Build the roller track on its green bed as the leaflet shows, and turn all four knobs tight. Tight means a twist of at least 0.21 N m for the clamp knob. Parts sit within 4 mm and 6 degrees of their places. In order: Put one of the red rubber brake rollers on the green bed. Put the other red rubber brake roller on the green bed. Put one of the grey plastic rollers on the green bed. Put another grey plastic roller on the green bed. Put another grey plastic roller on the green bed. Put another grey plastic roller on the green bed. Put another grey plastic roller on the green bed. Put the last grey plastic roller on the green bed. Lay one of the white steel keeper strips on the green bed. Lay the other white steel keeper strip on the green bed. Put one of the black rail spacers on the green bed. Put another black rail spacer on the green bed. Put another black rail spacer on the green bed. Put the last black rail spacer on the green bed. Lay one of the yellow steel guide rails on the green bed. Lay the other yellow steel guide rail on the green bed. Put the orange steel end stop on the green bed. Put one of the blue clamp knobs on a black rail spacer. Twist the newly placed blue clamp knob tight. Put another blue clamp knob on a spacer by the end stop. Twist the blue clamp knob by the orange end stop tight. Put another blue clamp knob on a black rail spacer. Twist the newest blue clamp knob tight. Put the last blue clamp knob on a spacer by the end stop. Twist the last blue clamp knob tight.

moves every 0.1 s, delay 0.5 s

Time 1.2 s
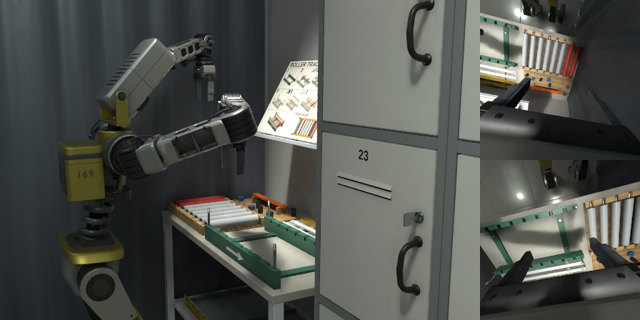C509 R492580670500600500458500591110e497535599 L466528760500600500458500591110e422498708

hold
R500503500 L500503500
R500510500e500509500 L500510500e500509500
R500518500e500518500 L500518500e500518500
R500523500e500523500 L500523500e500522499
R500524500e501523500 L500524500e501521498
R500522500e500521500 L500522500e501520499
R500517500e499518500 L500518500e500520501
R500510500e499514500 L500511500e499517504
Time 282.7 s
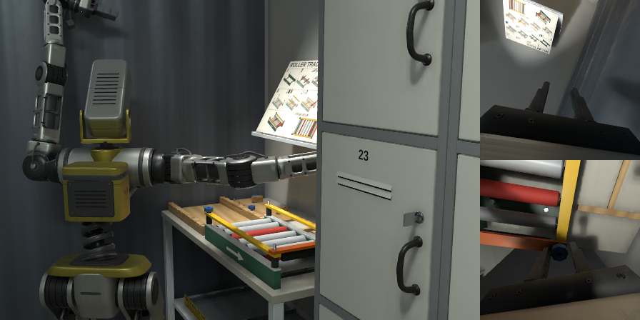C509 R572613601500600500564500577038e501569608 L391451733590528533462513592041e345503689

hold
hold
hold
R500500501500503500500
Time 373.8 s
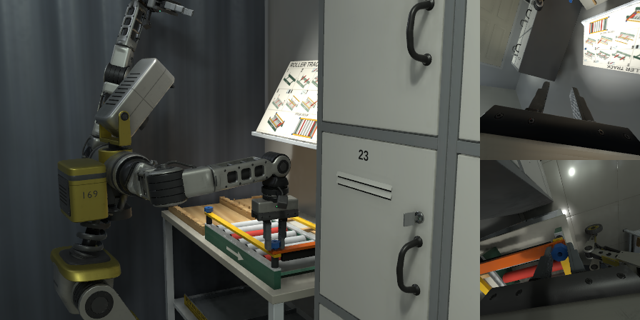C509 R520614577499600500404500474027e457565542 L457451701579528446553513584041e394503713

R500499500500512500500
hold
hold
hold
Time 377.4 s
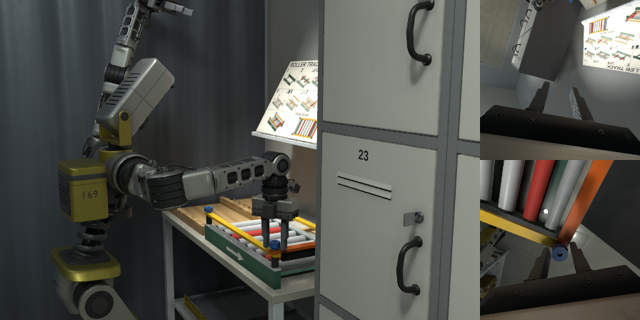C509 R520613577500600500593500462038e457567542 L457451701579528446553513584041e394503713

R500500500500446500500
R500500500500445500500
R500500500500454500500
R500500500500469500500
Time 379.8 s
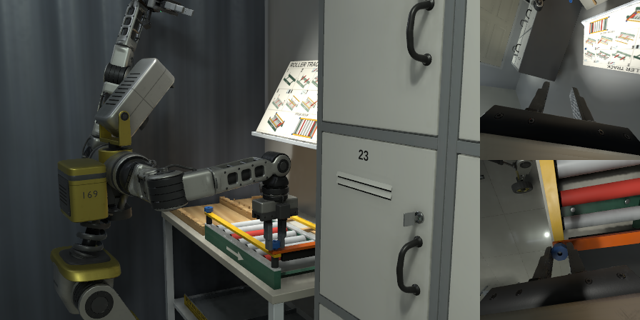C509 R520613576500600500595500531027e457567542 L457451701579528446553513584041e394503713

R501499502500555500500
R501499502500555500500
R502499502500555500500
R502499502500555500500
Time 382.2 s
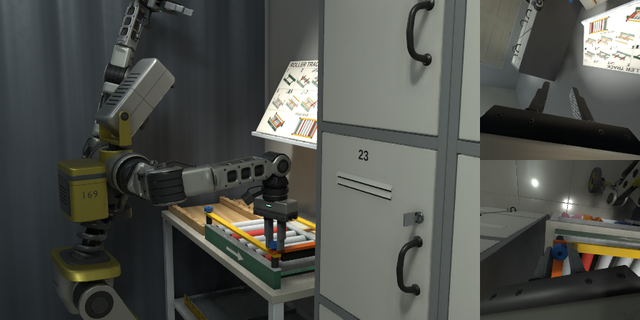C509 R520614577500600500429500570027e457564542 L457451701579528446553513584041e394503713

R500500499500487500500
R500500499500465500500
R500500500500451500500
R500500500500447500500
R500500500500445500500
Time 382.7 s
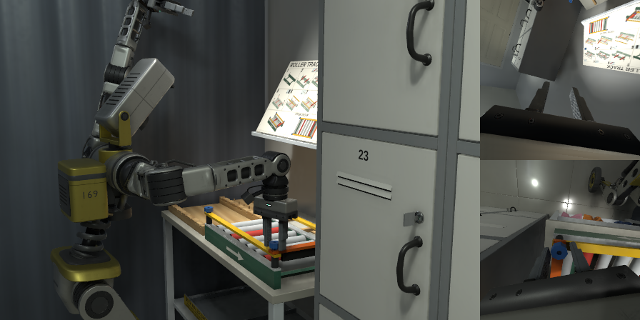C509 R520613577500600500429500571038e457564543 L457451701579528446553513584041e394503713

R500500500500445500500e501504500
R500500500500446500500 Le500500499
R500500500500446500500
R500500500500445500500
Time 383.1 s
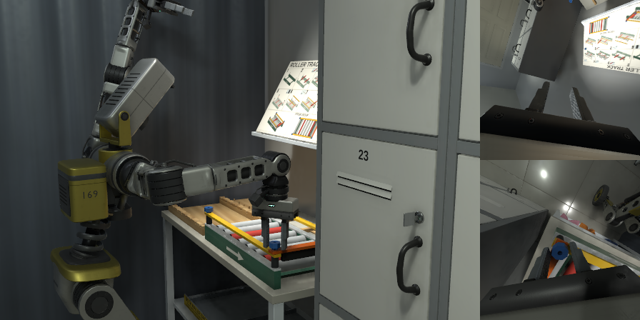C509 R520613577500600500403500524038e457564543 L457451701579528446553513584041e394503713

R500500500500445499500
R500500500500445499500e500503500
R500500500500446500500 Le500500500
R500500500500446500500
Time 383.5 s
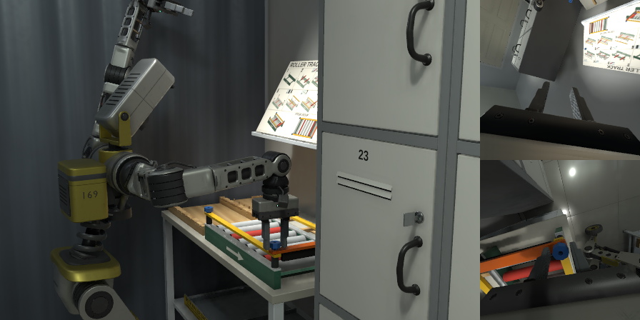C509 R520613577500600500417500445038e457565542 L457451701579528446553513584041e394503713

R500500500500445500500
R500500500500445500500
R500500500500446500500
R500500500500446500500e501503500
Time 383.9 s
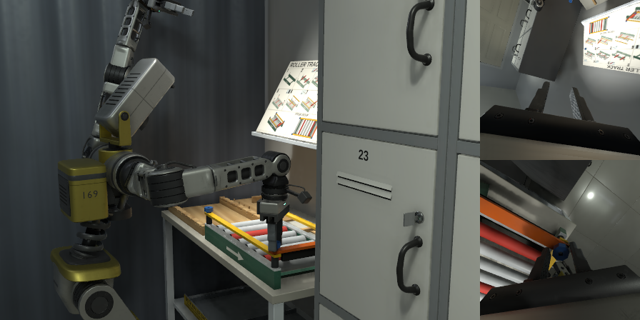C509 R520613577500600500485500401038e457566542 L457451701579528446553513584041e394503713

R500500500500445500500
R500500500500445500500
R500500500500446500500
R500500500500446500500
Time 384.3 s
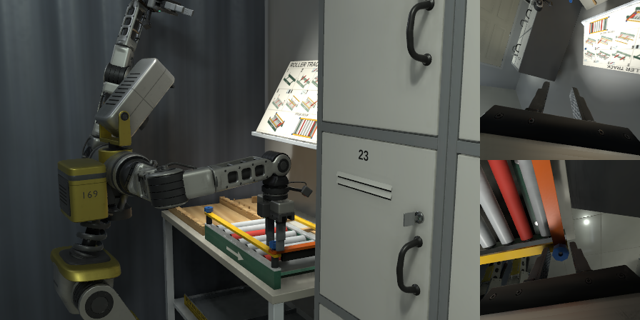C509 R520613577500600500562500422038e457566542 L457451701579528446553513584041e394503713

R500500500500445500500e500505499
R500500500500445500500
R500500500500446500500
R500500500500446500500
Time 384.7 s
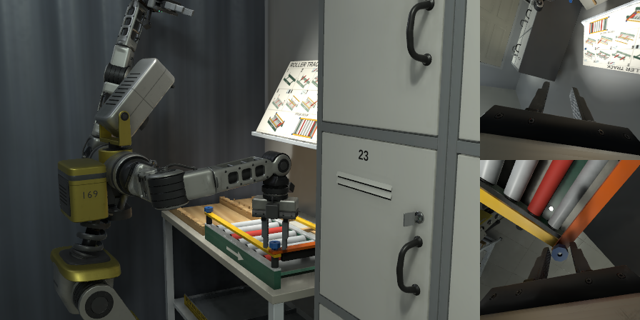C509 R520613577500600500598500483038e457566542 L457451701579528446553513584041e394503713

R500500500500445500500
R500500500500454500500
R500500500500469500500
R500500500500483500500
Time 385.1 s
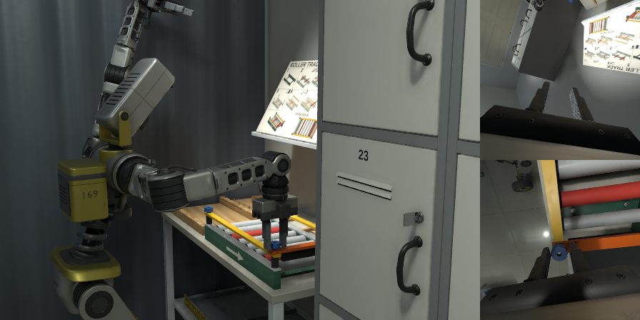C509 R520613577500600500580500561038e458567542 L457451701579528446553513584041e394503713

hold
hold
hold
R500500500500500500481
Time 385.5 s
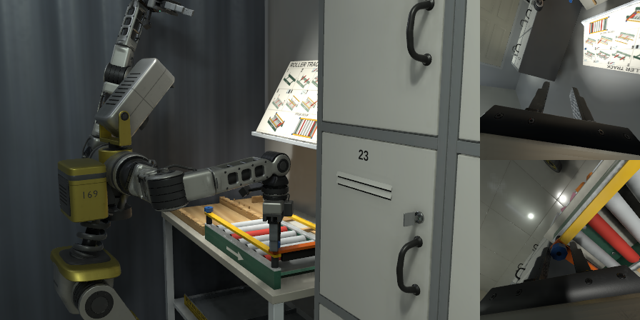C509 R520613577500600500515500599038e457567542 L457451701579528446553513584041e394503713

hold
hold
hold
R500500501501512500500
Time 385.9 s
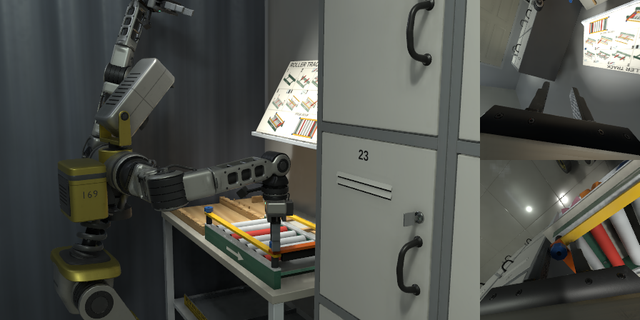C509 R520613577500600500500500600038e457567542 L457451701579528446553513584041e394503713

R500500501501534500500
R500500501500550500500e501502500
R500500501500554500500
R500500502501554500500
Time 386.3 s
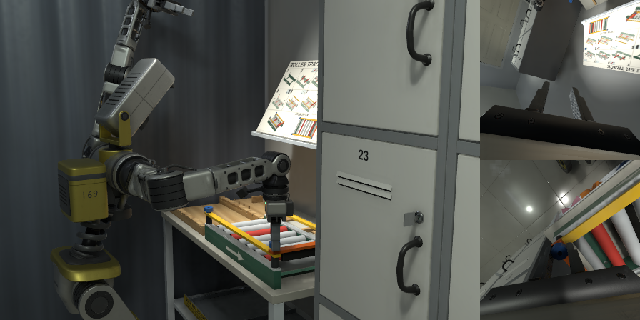C509 R520613577500600500500500600027e457567542 L457451701579528446553513584041e394503712

R500500502501555500500
R500500502501555500500
R500499502501555500500e501502500
R500499502500555500500
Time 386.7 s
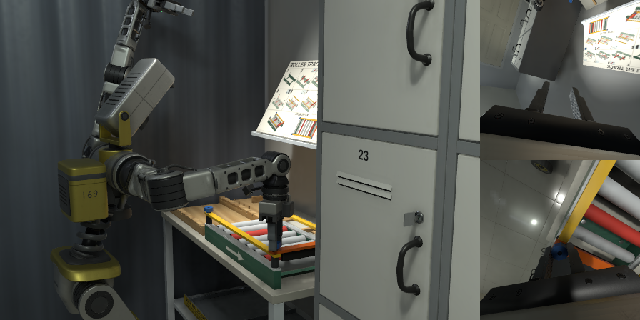C509 R520613576500600499560500580027e457567542 L457451701579528446553513584041e394503712

R501499502500555500500
R501499502501554500500
R501499502500554499500
R501499502500555499500
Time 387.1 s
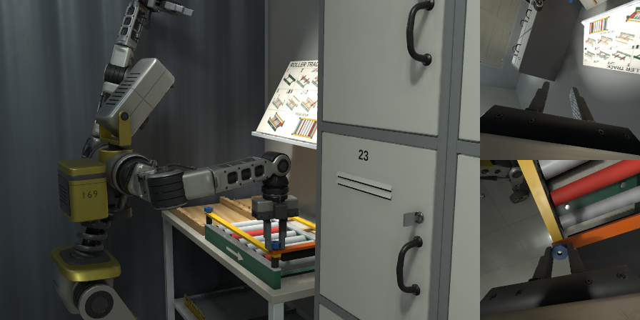C509 R520613576500600500599500510027e457567542 L457451701579528446553513584041e394503712

R501499502500555499500e500501500
R502499502500555499500
R502499502500555499500
R502499501500555499500
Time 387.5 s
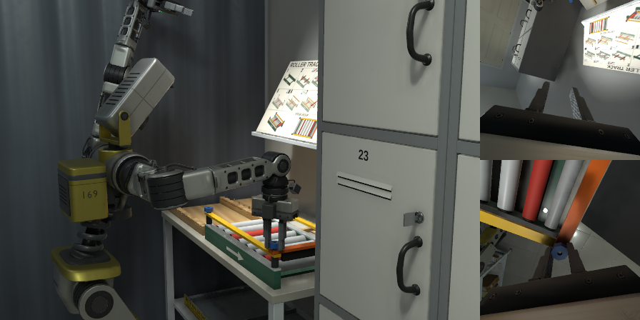C509 R520613576499600500576500434027e457566542 L457451701579528446553513584041e394503712

R502499501500555499500
R502499501500555499500e501502500
R502499501500555499500
R502499501499555500500
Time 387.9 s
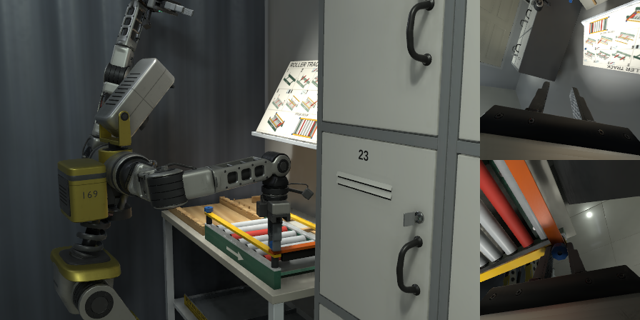C509 R520613577499600500503500400027e457566542 L457451701579528446553513584041e394503713

R501499501499555500500
R501499500500555500500
R501499500500554500500
R501499500500554500500e501501500
